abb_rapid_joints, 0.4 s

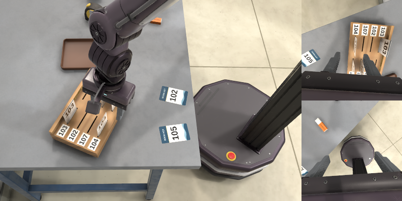R joints 8 -6 -43 104 2 -114 42, 372 56 210, 0 0 -100, 0 -100 0, 110. L joints -15 106 -42 92 -31 7 22, 272 620 134, 3 10 -99, 96 28 6, 56. Torso joints 886. Camera 4 845 798, 27 -42 -87, -78 -63 6
T_ROB_R: MoveAbsJ [7.6,-5.9,-43.3,104.0,2.3,-113.5,41.6], vmax, fine, tool0;
T_ROB_R: g_MoveTo 110.0;
T_ROB_L: MoveAbsJ [-14.9,105.6,-42.2,92.1,-30.8,7.2,21.7], vmax, fine, tool0;
T_ROB_L: g_MoveTo 55.7;
Set_torso [886.3];

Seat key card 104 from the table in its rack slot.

T_ROB_R: MoveAbsJ [7.8,-6.1,-43.4,103.7,2.3,-113.5,41.7], vmax, fine, tool0;
T_ROB_L: MoveAbsJ [-9.7,117.0,-54.1,112.6,-19.6,-9.2,30.5], vmax, fine, tool0;
T_ROB_L: g_MoveTo 110.0;
